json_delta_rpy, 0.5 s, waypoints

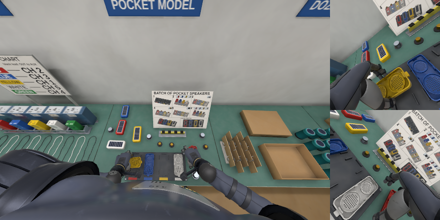R 296 -89 72, 0 0 -100, 87 49 0, 82, tips 15 -2 124, 23 95 126, 6 95 126, -10 41 66, -22 40 59. L 209 246 73, 0 1 -100, -96 -27 0, 52, tips 15 -11 125, 24 -78 125, 6 -78 125, -10 -43 56, -22 -41 51. Base. Camera 121 14 802, 57 11 -81, 20 -98 0

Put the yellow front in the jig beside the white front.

{"right": {"position": {"x": 9.8, "y": -12.8, "z": -0.2}, "rotation": {"roll": 0.2, "pitch": -0.4, "yaw": -21.4}, "thumb": {"thumb_x": 0.1, "thumb_y": 0.1, "thumb_z": 0.0}, "index": {"index_x": 0.0, "index_y": 0.2, "index_z": 0.0}, "middle": {"middle_x": 0.0, "middle_y": 0.2, "middle_z": 0.0}, "ring": {"ring_x": 0.0, "ring_y": 0.0, "ring_z": 0.1}, "little": {"little_x": 0.1, "little_y": 0.0, "little_z": 0.1}}, "left": {"position": {"x": 9.0, "y": -45.4, "z": 0.5}, "rotation": {"roll": -0.1, "pitch": -0.1, "yaw": -21.9}, "grip": 0.39, "thumb": {"thumb_x": 0.1, "thumb_y": -23.0, "thumb_z": -3.0}, "index": {"index_x": -1.0, "index_y": 11.1, "index_z": -1.2}, "middle": {"middle_x": 0.4, "middle_y": 12.1, "middle_z": -2.5}, "ring": {"ring_x": -0.1, "ring_y": -0.3, "ring_z": -0.2}, "little": {"little_x": 0.4, "little_y": 0.0, "little_z": 0.0}}}
